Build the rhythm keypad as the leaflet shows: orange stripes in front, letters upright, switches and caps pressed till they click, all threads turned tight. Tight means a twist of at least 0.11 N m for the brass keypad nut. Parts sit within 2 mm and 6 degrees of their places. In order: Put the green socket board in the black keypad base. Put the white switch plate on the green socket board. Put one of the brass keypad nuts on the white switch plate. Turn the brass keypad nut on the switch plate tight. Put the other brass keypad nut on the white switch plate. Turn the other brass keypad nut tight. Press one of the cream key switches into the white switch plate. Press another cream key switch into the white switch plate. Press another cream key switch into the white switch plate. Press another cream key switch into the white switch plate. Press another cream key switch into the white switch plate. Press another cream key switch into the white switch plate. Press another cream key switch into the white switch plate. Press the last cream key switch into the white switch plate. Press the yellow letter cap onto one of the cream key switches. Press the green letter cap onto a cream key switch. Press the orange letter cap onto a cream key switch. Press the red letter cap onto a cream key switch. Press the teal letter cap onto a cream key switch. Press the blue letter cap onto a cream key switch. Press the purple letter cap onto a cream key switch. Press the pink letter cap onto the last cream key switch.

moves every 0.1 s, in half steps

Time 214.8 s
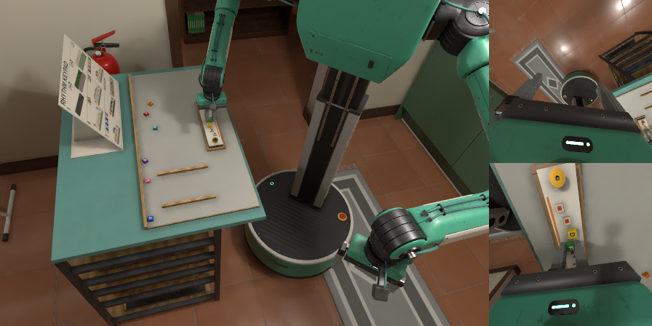C552 R477757509493600499404493475017e502652587 L576695322501600500412501548110e667647356

R504508501
R504508501
R503510502
R503512502
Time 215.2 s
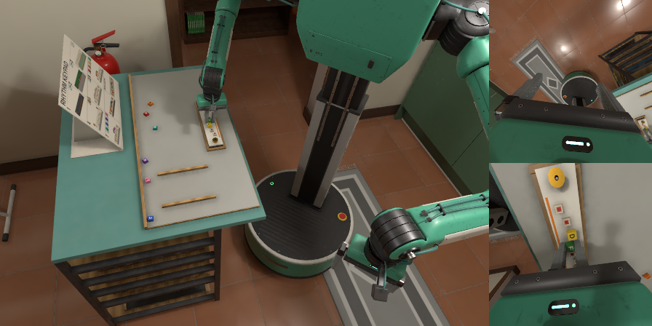C552 R477759508493600499404493475017e502653587 L576695322501600500412501548110e667647356

R503514502
R503514502
hold
R503508502
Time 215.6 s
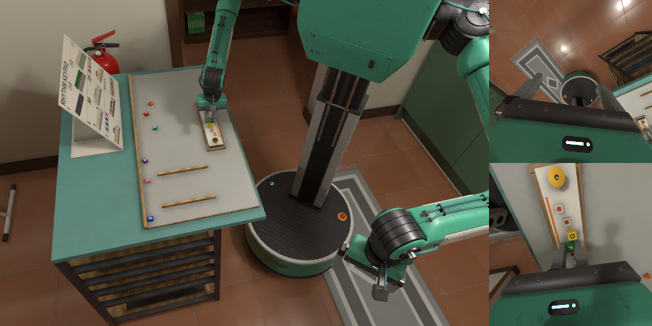C552 R477759509492600499404493475017e502653587 L576696322501600500412501548110e667647356

R503504502
R503500502
R503498502
hold
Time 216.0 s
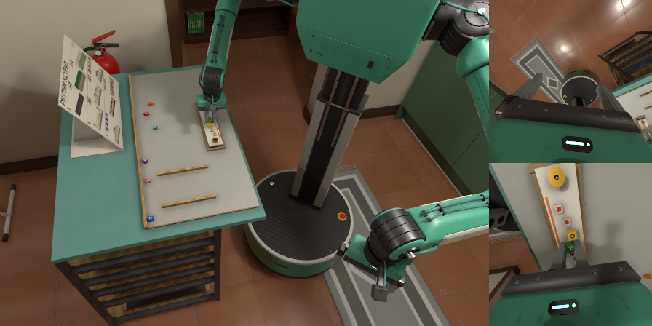C552 R477759509493600499404493475017e502653587 L576696322501600500412501548110e667647356

hold
R503500502500500500511
hold
R504502501
